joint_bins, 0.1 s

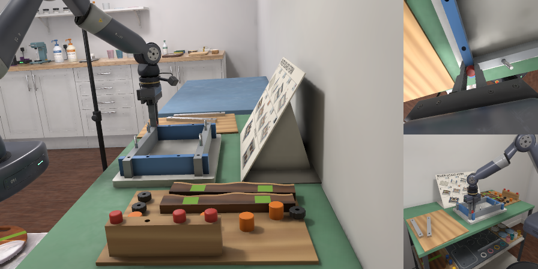R joints -45 50 74 0 56 44, 431 369 84, 0 0 -100, 2 -100 0, 20. Torso joints 508. Base. Camera 736 -790 379, -12 95 -28, 99 11 -7

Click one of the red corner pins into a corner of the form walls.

128 127 128 128 129 128 0 128 128 128 128
